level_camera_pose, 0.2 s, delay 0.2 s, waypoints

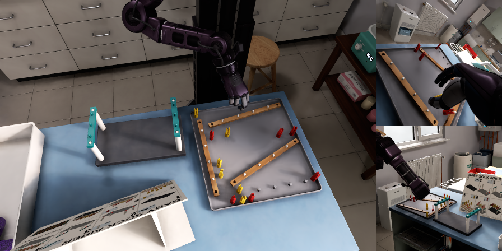R 141 697 532, 1 100 -2, 54 -2 -84, 31, tips 13 17 105, 20 61 106, 6 61 106, -9 34 55, -18 33 50. Base. Camera 809, -2 84 53, 100 3 0
R535674383501600498554498416031t500500500i500500500m500500500r500500500l500500500 B500500500

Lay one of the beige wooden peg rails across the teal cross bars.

R546688387500600498533499406031 B501501500
